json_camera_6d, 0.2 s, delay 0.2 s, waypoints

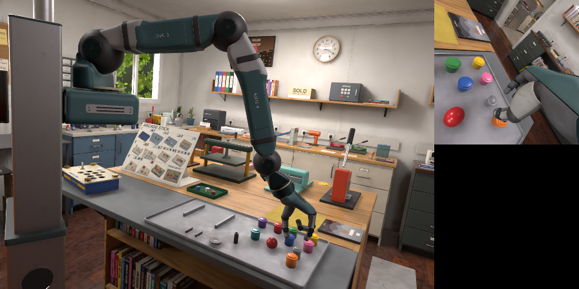R 229 261 822, -10 98 17, 99 11 -6, 24, tips 15 20 124, 15 74 125, 7 43 74. Base. Camera 452, 9 -98 -16
{"arm": {"position": [0.229, 0.261, 0.822], "rotation": [0.078, -0.158, 0.984, 0.992, 0.110, -0.061], "gripper": 0.024, "thumb": [0.015, 0.020, 0.124], "index": [0.015, 0.074, 0.125], "middle": [0.007, 0.043, 0.074]}, "base": [0.000, 0.000, 0.000]}

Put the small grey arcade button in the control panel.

{"arm": {"position": [0.233, 0.281, 0.820], "rotation": [0.088, -0.158, 0.983, 0.992, 0.105, -0.072], "gripper": 0.023, "thumb": [0.015, 0.021, 0.124], "index": [0.015, 0.074, 0.125], "middle": [0.007, 0.044, 0.074]}, "base": [0.000, 0.000, 0.000]}
